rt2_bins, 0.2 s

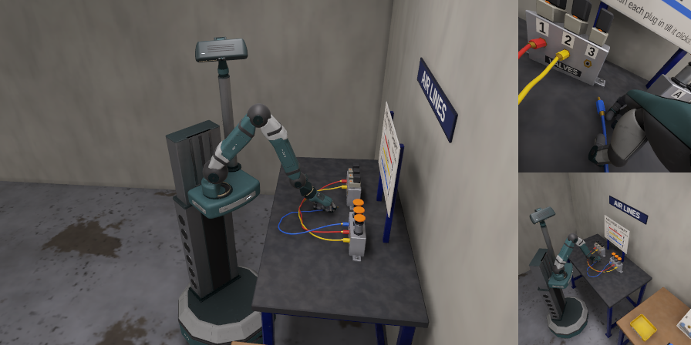R 381 382 -2, -12 23 -97, 88 47 0, 18, tips 17 24 106, 17 70 107, 6 44 74. Base. Camera 1401 -788 1190, -67 52 -53, 63 77 -5

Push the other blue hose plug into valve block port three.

0 128 128 131 128 128 128 208 128 128 128 128 128 128 128 128 128 128 128 128
